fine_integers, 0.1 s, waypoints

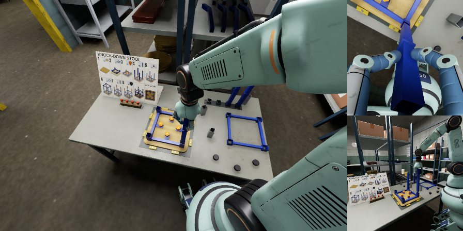R 306 85 295, -1 1 -100, -41 -91 0, 20, tips 0 -15 145, 17 9 146, -17 10 146. Base. Camera 42 195 783, 54 -12 -84, -21 -98 0
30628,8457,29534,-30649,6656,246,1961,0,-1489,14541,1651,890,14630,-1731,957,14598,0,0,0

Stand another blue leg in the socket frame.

30679,8416,29645,-30625,6662,278,501,0,-467,13999,-139,167,13727,-143,127,13714,63,-55,0
